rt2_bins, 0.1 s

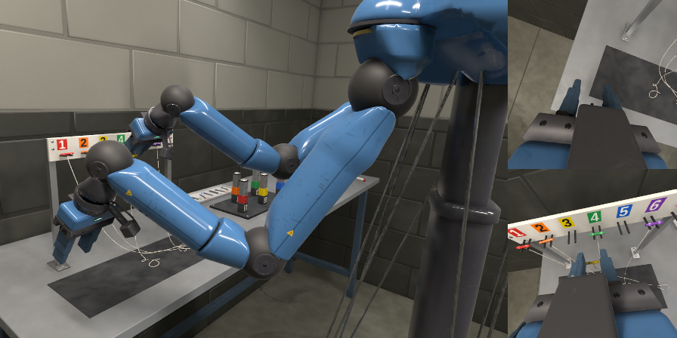R 683 143 302, 75 -20 -63, -25 -97 0, 29. L 611 404 147, 50 -4 -87, -9 -100 0, 43. Base. Camera 71 854 469, 34 -91 -22, -93 -36 5

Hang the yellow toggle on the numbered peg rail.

0 134 134 134 127 124 127 192 128 128 128 128 128 128 139 128 128 128
